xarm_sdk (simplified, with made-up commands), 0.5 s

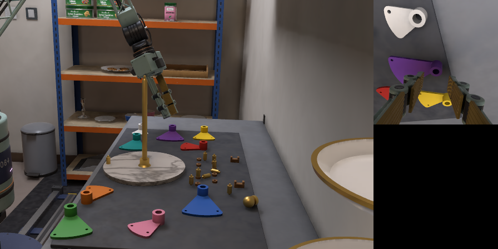R 729 213 877, 43 -18 -88, 39 92 0, 51. Base. Camera 853 -1413 1293, -3 96 -28, 100 4 3
arm.set_servo_cartesian([728.6, 213.3, 877.1, 179.9, 27.9, 156.9])
arm.set_gripper_position(245)
base.move(0.0, 0.0, 0.0)

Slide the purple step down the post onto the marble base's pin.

arm.set_servo_cartesian([739.1, 208.9, 834.5, 179.9, 27.9, 156.8])
base.move(0.0, -0.1, 0.0)
